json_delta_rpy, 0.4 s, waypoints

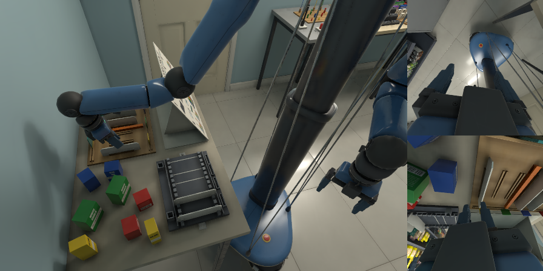R 441 -475 112, -31 12 -94, -28 -96 -3, 26. L 151 223 153, 0 0 -100, 0 -100 0, 94. Base. Camera 645 98 762, -51 -41 -76, -65 76 3

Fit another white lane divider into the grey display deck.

{"right": {"position": {"x": -10.0, "y": -24.0, "z": -16.5}, "rotation": {"roll": -0.4, "pitch": 4.4, "yaw": -17.1}}, "left": {"position": {"x": -0.2, "y": -0.5, "z": -0.6}}, "base": {"forward": 0.4, "left": -0.2, "turn_left": 0.0}}
